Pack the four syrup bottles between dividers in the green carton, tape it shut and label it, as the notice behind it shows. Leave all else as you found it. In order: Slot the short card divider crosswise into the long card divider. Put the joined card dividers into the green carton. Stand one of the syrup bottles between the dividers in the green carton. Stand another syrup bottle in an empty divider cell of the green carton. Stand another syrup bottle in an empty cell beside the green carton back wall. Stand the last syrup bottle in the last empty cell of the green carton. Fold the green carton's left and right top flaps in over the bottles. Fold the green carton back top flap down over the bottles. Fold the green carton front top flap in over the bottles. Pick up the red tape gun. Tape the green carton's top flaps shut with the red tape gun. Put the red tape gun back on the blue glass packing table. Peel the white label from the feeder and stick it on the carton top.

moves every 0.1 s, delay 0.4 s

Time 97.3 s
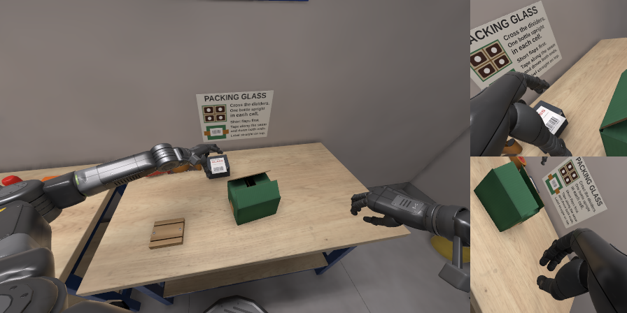C541 R592606305509594533437480575013t515532624i524561626m506561626r490540566l478539560e609625226 L480618370541589519465535413096t516512623i524394624m506393625r490460567l479461560e389580292 E513540

Li498500500m499500500r500502517l501504509
Li498500500m498500500r497481546l499496532
Li498500500r496443552l496466547
Lr497438537l491437533
Lr500451510l493441511
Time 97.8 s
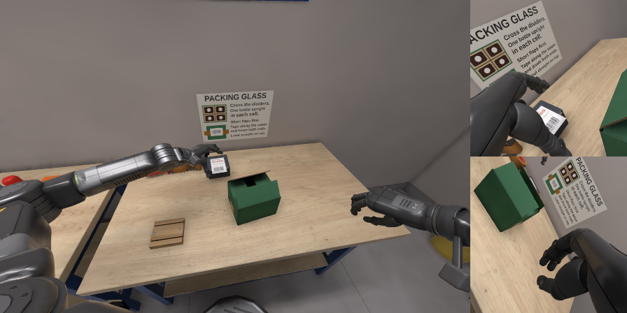C541 R592606305509594532437480575013t515532624i524561626m506561626r490540566l478539560e609625226 L480618370541589519465535413096t516512623i524394624m506393625r490460567l479461560e389580292 E513540

Ll497468496
Lr501491498l500488495
L495501502t499492501i500504501m500505500r500502499l501506503
L482505507499498500500t499487501i500510501m500510500r500509499l501506503
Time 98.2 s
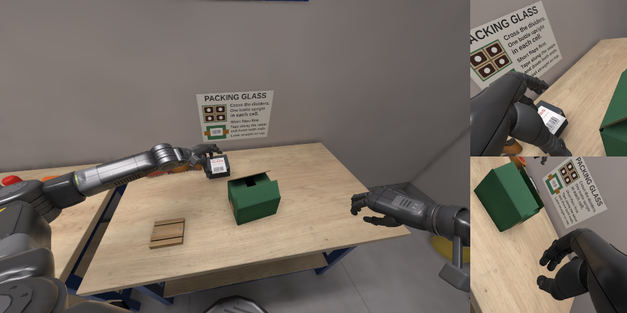C541 R592606305509594533437480575013t515532624i524561626m506561626r490540566l478539560e609625226 L480618370541589519465535413096t516512623i521394624m504393625r486415624l473432609e389580292 E513540

L467509513498496499500t499483501i500512501m500512500r500511499l501508504
L456513517497494498500t500486500i500512500m500512500r500511500l501508503
L451515519497494499500t500487500i500512500m500512500r500512500l501511502
L448516520497494499500t500493500i500512500m500512500r500513500l500511501
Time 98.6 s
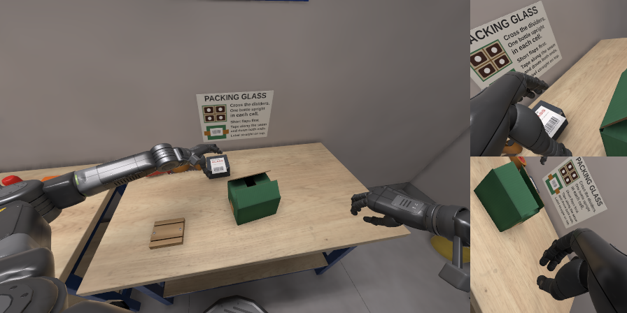C541 R592606305509594532437480575013t515532624i524561626m506561626r490540566l478539560e609625226 L480618370541589519465535413096t516510623i521395624m504394625r488395622l471399604e389580292 E513540

L448515521497494499500t500492500i500512500m500512500r500512500l500504500
L448516521497493499500i500501500m499500500r500504500
L448516521497493499500t500501500i500501500m500501500r500501500l500501500
L449516520496494499500t500499500i500502500m500504500r500502500l500504500
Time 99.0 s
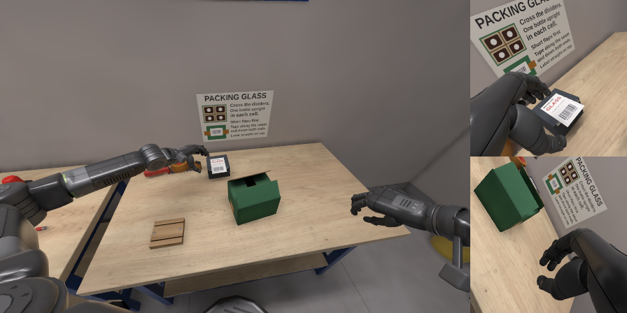C541 R592606305509594533437480575013t515532624i524561626m506561626r490540566l478539560e609625226 L464624376541589518471532410066t515491624i521411625m504410625r488410622l473412609e385577288 E513540

L449515520496494498500t500494500i500506500m500504500
L450516520496492498500t500499500i500501500m500501500r500501500l500500499
L450516520495489498500t500499500i500501500m500501500r500501500l500501500
L453516519493486498500t500502500m500502500e509505511
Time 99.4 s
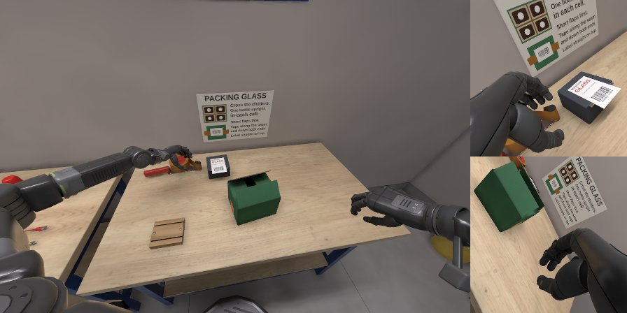C541 R592606305509594533437480575013t515532624i524561626m506561626r490540566l478539560e609625226 L443630385541589518480529406052t515485624i521418626m504416625r488419622l473416609e383576286 E513540

L456515518491483497500l500501500
L460514517489479496500
L465513514489478496500
L471510512489479496500
